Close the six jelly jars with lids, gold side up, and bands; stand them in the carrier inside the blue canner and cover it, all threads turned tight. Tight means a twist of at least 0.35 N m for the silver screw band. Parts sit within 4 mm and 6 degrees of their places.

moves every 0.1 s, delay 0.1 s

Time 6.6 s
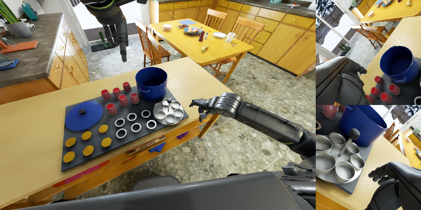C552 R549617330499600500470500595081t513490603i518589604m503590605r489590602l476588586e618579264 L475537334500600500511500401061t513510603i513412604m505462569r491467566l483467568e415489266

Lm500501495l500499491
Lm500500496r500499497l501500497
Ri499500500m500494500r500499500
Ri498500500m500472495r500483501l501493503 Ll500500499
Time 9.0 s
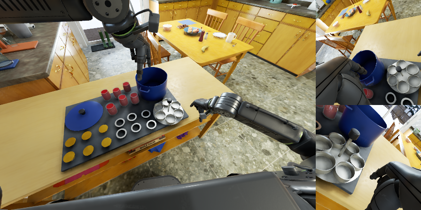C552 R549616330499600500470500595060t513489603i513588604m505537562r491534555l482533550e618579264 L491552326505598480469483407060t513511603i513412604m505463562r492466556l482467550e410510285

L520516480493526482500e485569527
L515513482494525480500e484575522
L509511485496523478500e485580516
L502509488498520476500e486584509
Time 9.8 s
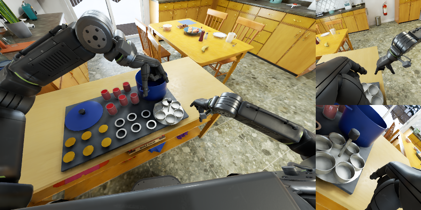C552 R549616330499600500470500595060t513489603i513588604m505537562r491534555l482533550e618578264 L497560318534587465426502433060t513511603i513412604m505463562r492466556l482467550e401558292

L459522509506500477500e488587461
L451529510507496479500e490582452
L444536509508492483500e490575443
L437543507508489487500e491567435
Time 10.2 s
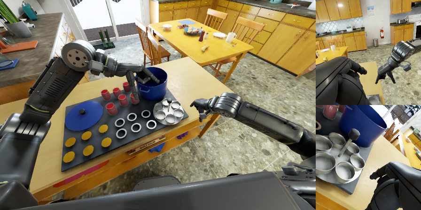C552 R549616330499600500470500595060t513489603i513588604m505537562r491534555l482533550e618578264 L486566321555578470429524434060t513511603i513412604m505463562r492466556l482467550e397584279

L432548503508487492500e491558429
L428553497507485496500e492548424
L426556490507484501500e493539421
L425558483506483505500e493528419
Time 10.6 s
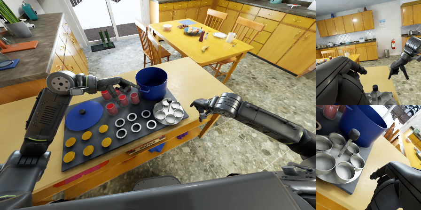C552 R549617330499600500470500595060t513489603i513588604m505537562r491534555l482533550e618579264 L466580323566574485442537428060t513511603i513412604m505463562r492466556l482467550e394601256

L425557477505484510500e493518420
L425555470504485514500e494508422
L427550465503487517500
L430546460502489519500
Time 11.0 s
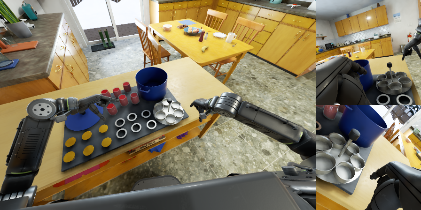C552 R549617330499600500470500595060t513489603i513588604m505537562r491534555l482533550e618579264 L443598317560580501452537421060t513511603i513412604m505463562r492466556l482467550e393606232

L435540457501491521500
L439534456500493522500e494481439
L444527456499495522500e493476445
L449522457498497522500e493472452
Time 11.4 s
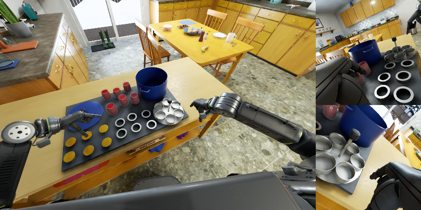C552 R549617331499600500470500595060t513489603i513588604m505537562r491534555l482533550e618579265 L422611305542590508454529416060t513511603i513412604m505463562r492466556l482467550e391601212

L454516460497499521500e494471458
L459512463497501520500e494471464
L464508466496502518500e495473470
L469505470496502517500e495475475
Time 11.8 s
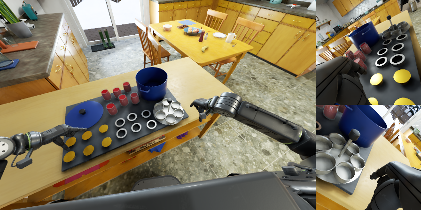C552 R549617331499600500470500595060t513489603i513588604m505537562r491534555l482533550e618579265 L406616293521598506450516415060t513511603i513412604m505463562r492466556l482467550e390593199

L474502474497502514500e497478479
L480501479497502512500e497481484
L484500484498502510500e497484488
L489500488498502507500e497487492
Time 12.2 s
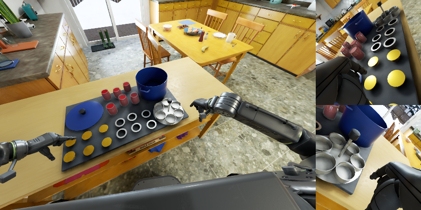C552 R549616331499600500470500595060t513489603i513588604m505537562r491534555l482533550e618579265 L398617286506600503446506416060t513511603i513412604m505463562r492466556l482467550e389587194

L493500492
L496500495499501502500
hold
L500499499500500501500
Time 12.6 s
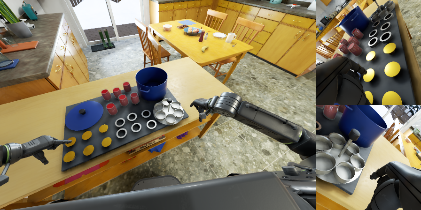C552 R549616331499600500470500595060t513489603i513588604m505537562r491534555l482533550e618579265 L395617283502600501445502417060t513511603i513412604m505463562r492466556l482467550e389585192

hold
hold
hold
hold
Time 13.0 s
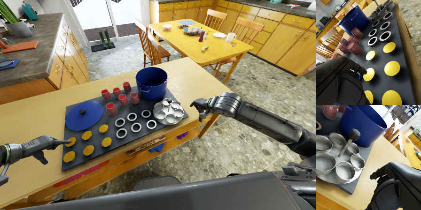C552 R549616331499600500470500595060t513489603i513588604m505537562r491534555l482533550e618579265 L395617283501600501445502417060t513511603i513412604m505463562r492466556l482467550e388585192

hold
hold
L501499498
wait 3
R499499499i500499500 L500500499i500501500
R494500497t500506501i500494501 L500502499t500494501i500506501
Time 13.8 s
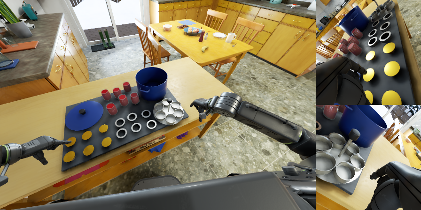C552 R549616331499600500470500595060t513489603i513588604m505537562r491534555l482533550e618579265 L395617283501600501445502417060t513511603i513412604m505463562r492466556l482467550e389585192

R485500495t500511501i500489501 L500505499t500489501i500511501
R470503491500498500500t500512501i500490500e486516517 L500511499t500488501i500510500
R454504487500495500500t500511500e479518528 L499516499t500489500
R441506483501492500500t500505500i500500499e473516538 L499524499t500495500i500500499
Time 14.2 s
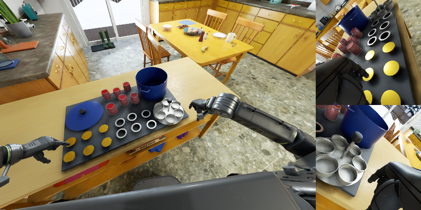C552 R544617329499600500469500595043t513500605i513575606m505537562r491534555l482533550e614583269 L395619283501600501445502417043t513500605i513425606m505463562r492466556l482467550e389585192

R433507480501488500500i500501500e467515544 L498528498i500499500
R429507479501486500500t500509500i500492500m500500499r500500499l500500499e463512547 L499529498t500491500i500508500m500500499r500500499l500500499
R428508479500484500500t500502500i500498500m500499500r500500501l501500500e458508550 L499526498t500498500i500502500m501500500l501500500
R428508479500483500500t500510500i500491500m500500499r500500499l500500499e454504550 L500520499t500490500i500509500m500500499r500500499l500500499
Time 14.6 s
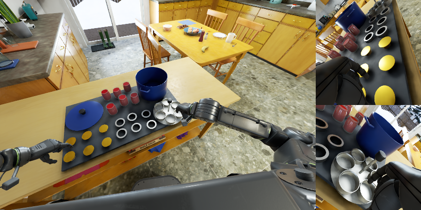C552 R524619324500600500458499591034t513507605i513571606m505537562r491534555l482533550e604588283 L395627283501600501445502417034t513493605i513429606m505463562r492466556l482467550e391587191

R428508478500483501500t500497500i500503500m500500501r500500501l501500500e451497551 L500514499t500503500i500497500m500500501l500500501
R428508478500483501500e447492550
R428508478500483501500e443486549
R428508478500483501500e438481547
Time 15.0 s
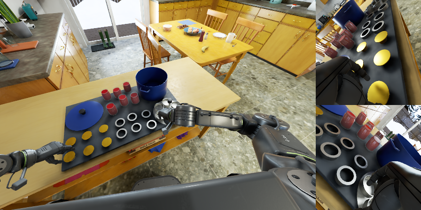C552 R501622318500600500443499582035t513507605i513572606m505537563r491534556l482533550e588587298 L394632283501600501445502416035t513493605i513428606m505463563r492466555l482467550e391588191

R428508478500483501500e434476544
R428508478500483500500e430473539
R428508479501483500500e429480529
R428507479501483501500e429489518
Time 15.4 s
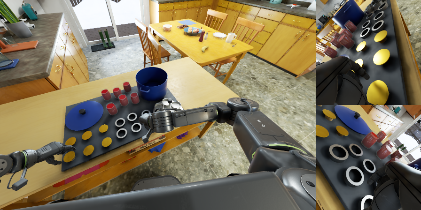C552 R479625312500600501429499571036t513506605i513573606m505537563r491534556l483533550e568579311 L395632282501600501445502416036t513494605i513427606m505463563r492466555l482467550e392588191

R428507479500484501500e431499508
R428507478500484501500e432503501
R428507478500485501500e433506495
R430508478500487502500e436512488
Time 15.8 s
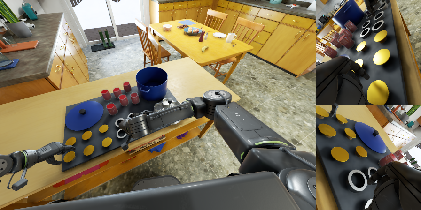C552 R457628306500600501418499557036t513506605i513573606m505537563r491534556l483533550e546579313 L395632282501600501445502417036t513494605i513427606m505463563r492466555l482467550e392588191

R435508480500490502500e443524479
R448508484e455524478
R463508488e468520481
R479506493
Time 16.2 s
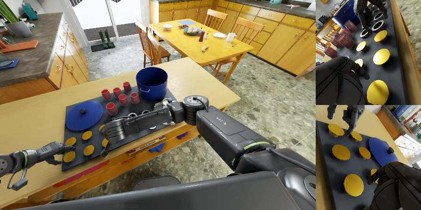C552 R438630300500600502413499548036t513506605i513573606m505537563r491534556l483533550e531585308 L395632282501600501445502417036t513494605i513427606m505463563r492466555l482467550e392588191

R490503496499499501500
hold
hold
hold
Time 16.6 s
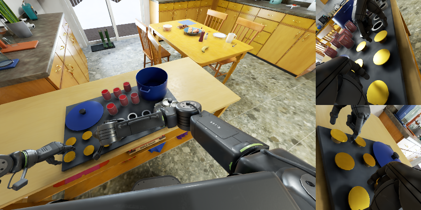C552 R434632299499600501412499548036t513506605i513573606m505537563r491534556l483533550e529586307 L395632282501600501445502417036t513494605i513427606m505463563r492466555l482467550e392588191

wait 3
R502500500
R503500500
hold
hold
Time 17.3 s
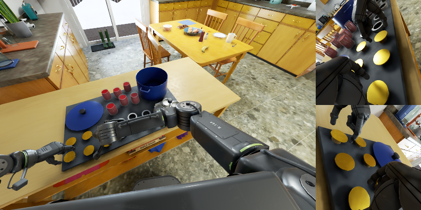C552 R434632299499600501412499548036t513506605i513573606m505537563r491534556l483533550e529586307 L395632282501600501445502417036t513494605i513427606m505463563r492466555l482467550e392588191

R501499499
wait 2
R501504499 L501504499
R501509499t500502500i500499500e501511494 L501509499t500498500i500501500
R501513499i499500500m500500499r500500499 L501512499i499500500m500500499l500500499
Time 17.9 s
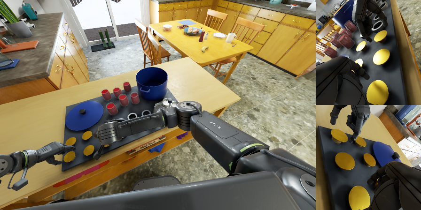C552 R434633299499600501412499547036t513506605i513573606m505537563r491534556l483533550e529587306 L395633282501600501445502417036t513494605i513427606m505463563r492466555l482467550e392588191

R501512499 L501512499
R501509500t499500500i500501500r501500500 Lt499500500i500499500
Rt500501500i501500500r500500499 Lt500499500i501500500
Rm500500499l500500499 Lm500500499
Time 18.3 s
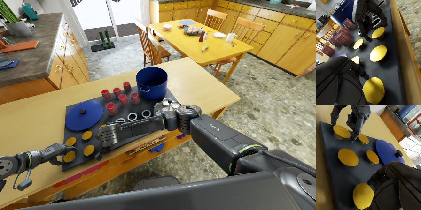C552 R434636299499600501412499548035t513507605i513573606m505537562r492534555l483533550e530590305 L395636282501600501445502417035t513493605i513427606m505463562r492466555l482467550e393589191

Ri500499500 Li500501500r500500499
Rt500501500m500500501r500500501l500500501 Lt500499500m500500501r500500501l500500501
R501499499t500504500i499497500m500500501l500500501 Lt500496500i500503500m500500501r500500501
Ri500497500 Li500503500
Ri500497500 Li500504500
Ri500497500 Li500504500
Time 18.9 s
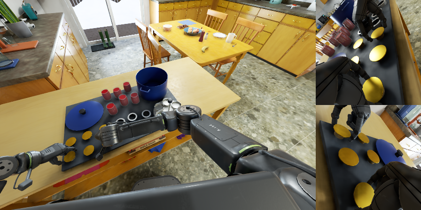C552 R434636299499600501412499548030t513511605i513570606m505537562r492534556l482533550e530590305 L395636282501600501445502417030t513489605i513430606m505463562r492466556l482467550e393589191

Ri500499500 Li500501500l501500499
Rm500500499r500500499l500500499 Lm500500499r500500499
Li500499500
R501498500 L501499500i500501500l500500499
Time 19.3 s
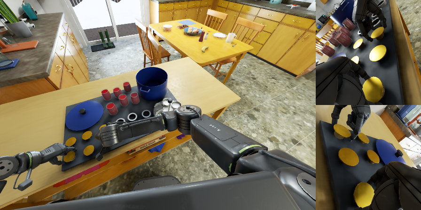C552 R434636299499600501412499548030t513511605i513570606m505537562r492534555l482533550e530590305 L395636282501600501445502417030t513489605i513430606m505463562r492466555l482467550e393589191

R503493502m500500499 L501493501m500500499r500500499
R506487508 L502486504
R514481522500502501500r500500499 L504477516500499500500
R523478537500504500500 L507473530
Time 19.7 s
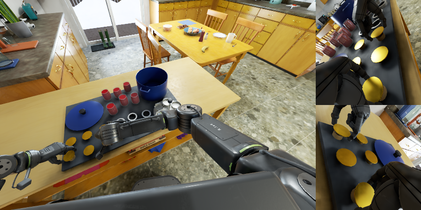C552 R436633302499600501412498548030t513511605i513570606m505537561r492534555l482533549e531589306 L395633284501600501445502416030t513489605i513430606m505463561r492466554l482467549e391588192

R531478551500506500500 L509474547500497500500
R535479560500508500500e534481517 L512479560500496500500
R535480565500509500500 L513484567500494500500
R531479568501509500500 L513486570501494500500
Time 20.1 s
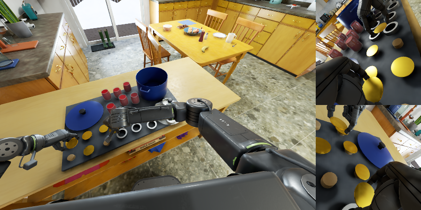C552 R445627318499600501416498554030t513511605i513570606m505537561r492534554l482533549e541583311 L398627300501600501448501415030t513489605i513430606m505463561r492466554l482467549e382585207

R521479570501509500500 L512487570501493500500
R509479572501509500500 L511487570501493500500e490499569
R498479574500509500500 L510488570501493501500e504516570
R490480573500509500500 L511488571501493501500
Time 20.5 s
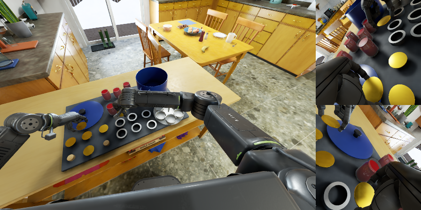C552 R449621340499600501421499562030t513511605i513570606m505537561r492534554l482533549e543578313 L401623321501600500454501411030t513489605i513430606m505463561r492466554l482467549e377583228

R486483571500509500500e461476501 L514488572501493501500
R485487566501508501500e457472499 L516487573501494500500
R488496551e461477497 L517486573501494500500
R492503534e470488495 L517486573501494500500
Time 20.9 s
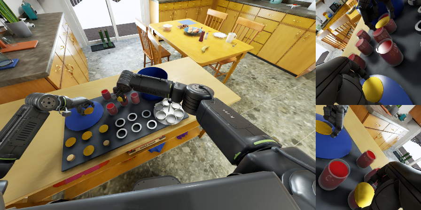C552 R445617361499600500427499568030t513511605i513570606m505537561r492534554l482533549e532570314 L405620343501600500461501408030t513489605i513430606m505463561r492466554l482467549e384591250

R497505518 L517487572501494501500
L516488572502494501500
L516490569502495501500
L515494563
